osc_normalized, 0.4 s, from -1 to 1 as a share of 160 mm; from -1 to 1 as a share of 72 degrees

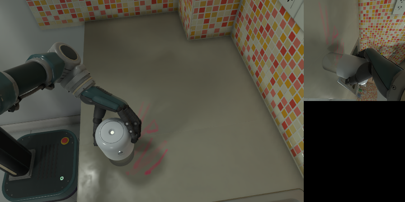R 524 -281 112, -3 -74 -67, 100 -2 -3, 78, tips 15 0 126, 21 95 127, 4 92 126, -13 91 122, -27 92 108. Camera 595 -543 633, 5 57 -82, 99 -14 -3

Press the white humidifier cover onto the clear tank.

[-0.001, 0.000, -0.057, -0.077, 0.004, -0.003, -0.33, 0.000, 0.000, 0.000, 0.000, 0.000, 0.000, 0.000, 0.000, 0.000, 0.000, 0.000, 0.000, 0.000, 0.000, 0.000]
